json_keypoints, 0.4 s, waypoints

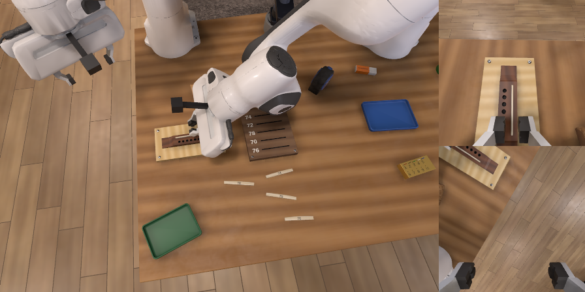R 354 -474 215, 15 7 -99, 65 -76 5, 80. L 420 -260 72, 11 -67 -74, -98 -18 1, 14. Camera 720 -177 647, -39 -2 -92, -2 100 -2
{"right": {"points": [335.6, -481.9, 333.2, 321.2, -436.1, 212.4, 386.4, -511.8, 217.3]}, "left": {"points": [407.0, -179.3, 160.5, 403.7, -262.5, 72.5, 437.1, -256.5, 72.1]}}

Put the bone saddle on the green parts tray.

{"right": {"points": [335.7, -481.9, 333.2, 321.3, -436.0, 212.4, 386.6, -511.6, 217.2]}, "left": {"points": [408.2, -194.2, 122.4, 405.4, -279.0, 35.9, 438.9, -273.4, 36.0]}}
